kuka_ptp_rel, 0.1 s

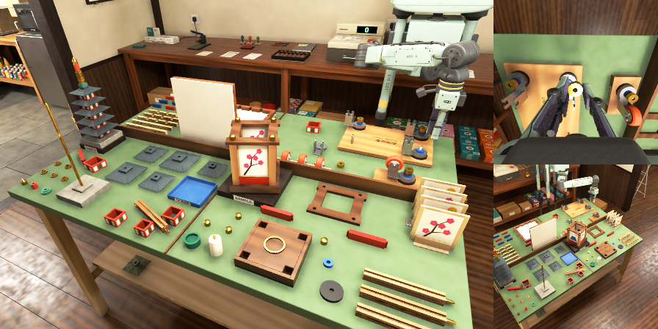R joints 44 104 -76 94 106 -102 -36, 734 47 131, 0 0 -100, 100 0 0, 23. Torso joints 595. Base. Camera 1796 -100 642, -74 -38 -56, -43 90 -5

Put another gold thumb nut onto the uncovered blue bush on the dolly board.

PTP_REL {A1 0.97, A2 0.56, A3 -0.52, A4 1.15, A5 0.72, A6 0.70, A7 -4.64}
GRIP(13.6)
